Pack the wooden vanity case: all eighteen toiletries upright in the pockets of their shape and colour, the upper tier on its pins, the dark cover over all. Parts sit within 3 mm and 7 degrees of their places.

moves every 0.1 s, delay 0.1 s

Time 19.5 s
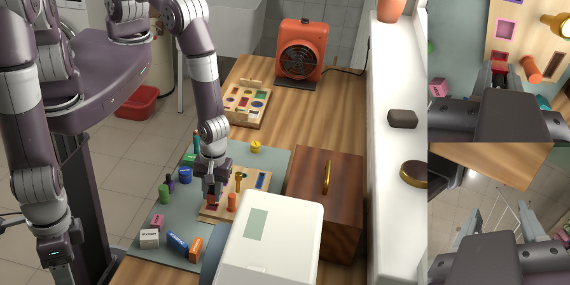C537 R437668371500600500531500405060e432546394 L505704460500600500596500472024e489583483

L500514501
L500515501
L499511501
L499508501
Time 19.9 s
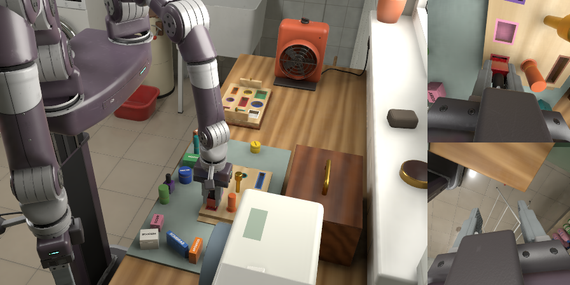C537 R437668371500600500531500405060e432546394 L505709460500600501596500472024e489587482

L499507501
L500504501
hold
hold
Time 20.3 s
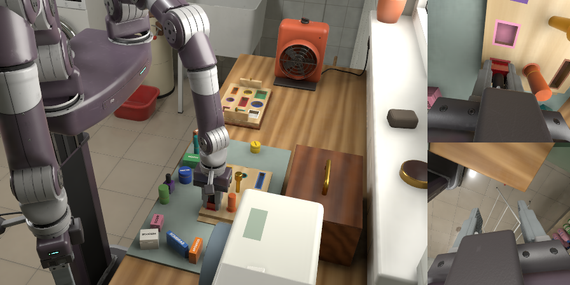C537 R437668371500600500531500405060e432546394 L505712460500600500596500472024e489590482

L499500501500499500510
hold
hold
hold
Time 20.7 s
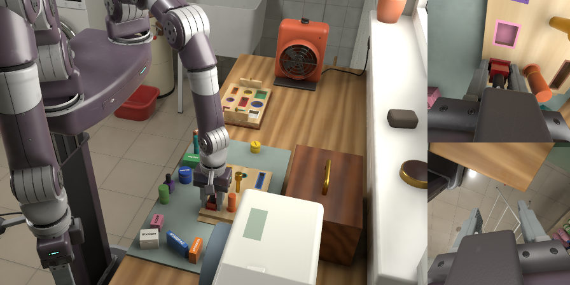C537 R437668371500600500531500405060e432546394 L505712460500600500596500472034e489591482

L499497502
L499489502
L499479501
L498468501
L493462502
